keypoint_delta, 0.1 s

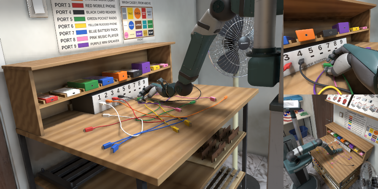R -29 319 1171, -84 52 11, -4 -26 97, 17, tips 15 30 124, 24 62 126, 6 62 125. Base. Camera 1117, -2 25 97, 100 8 0

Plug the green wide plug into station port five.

R500500500500497507501502492t500504500i500494500m500495500 B500500500
